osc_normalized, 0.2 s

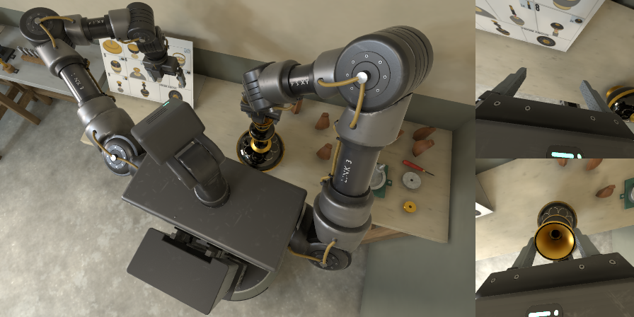R 354 9 344, 19 2 -98, 10 -99 0, 70. L 417 414 233, 0 0 -100, 17 -99 0, 106. Base. Camera -46 -128 1098, 30 19 -93, 41 -91 -5

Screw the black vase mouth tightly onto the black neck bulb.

[-0.001, 0.001, -0.040, -0.007, -0.014, 0.000, -0.09, 0.000, 0.000, 0.000, 0.000, 0.000, 0.000, -0.92, 0.000, 0.000, 0.000]
